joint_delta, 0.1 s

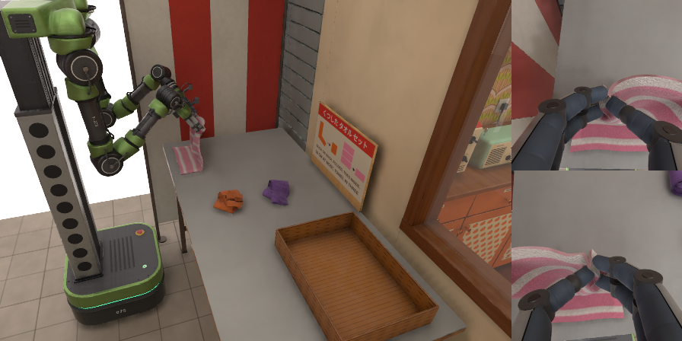R joints -17 -4 135 28 -87 106, 493 -71 988, 57 -2 -82, -4 -100 0, 0, tips 0 -11 144, 12 4 146, -12 3 146. L joints -11 -3 134 35 -92 100, 500 87 988, 56 -2 -83, -4 -100 0, 0, tips 0 18 143, 12 3 145, -12 2 144. Torso joints 606. Base. Camera 204 -1501 1713, 31 77 -55, 94 -35 4

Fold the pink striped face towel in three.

Rt500527483i500478487m500478488 L499499500500501500500t500476488i500519489m500518490 B500500500
